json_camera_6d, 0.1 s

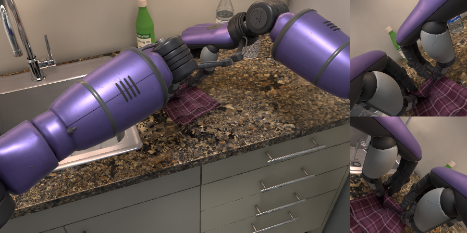R 47 -120 1125, -17 66 73, -80 -53 29, 0, tips 27 72 215, 41 97 219, 11 96 218, -18 75 98, -39 73 89. L -33 -76 1082, 0 56 83, 36 77 -53, 0, tips 27 -70 215, 41 -96 219, 10 -96 217, -17 -75 98, -38 -74 89. Camera 713, -4 -74 -67
{"right": {"position": [0.047, -0.120, 1.125], "rotation": [-0.576, 0.535, -0.617, -0.799, -0.526, 0.291], "gripper": 0.000, "thumb": [0.027, 0.072, 0.215], "index": [0.041, 0.097, 0.219], "middle": [0.011, 0.096, 0.218], "ring": [-0.018, 0.075, 0.098], "little": [-0.039, 0.073, 0.089]}, "left": {"position": [-0.033, -0.076, 1.082], "rotation": [0.933, -0.300, 0.200, 0.361, 0.770, -0.526], "gripper": 0.000, "thumb": [0.027, -0.070, 0.215], "index": [0.041, -0.096, 0.219], "middle": [0.010, -0.096, 0.217], "ring": [-0.017, -0.075, 0.098], "little": [-0.038, -0.074, 0.089]}}

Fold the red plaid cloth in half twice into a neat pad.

{"right": {"position": [0.047, -0.126, 1.120], "rotation": [-0.577, 0.531, -0.621, -0.800, -0.521, 0.297], "gripper": 0.000, "thumb": [0.028, 0.081, 0.212], "index": [0.040, 0.092, 0.216], "middle": [0.010, 0.092, 0.216], "ring": [-0.018, 0.075, 0.098], "little": [-0.038, 0.072, 0.090]}, "left": {"position": [-0.034, -0.082, 1.077], "rotation": [0.933, -0.300, 0.201, 0.361, 0.765, -0.534], "gripper": 0.000, "thumb": [0.028, -0.081, 0.212], "index": [0.040, -0.089, 0.217], "middle": [0.011, -0.092, 0.215], "ring": [-0.018, -0.074, 0.098], "little": [-0.038, -0.074, 0.089]}}
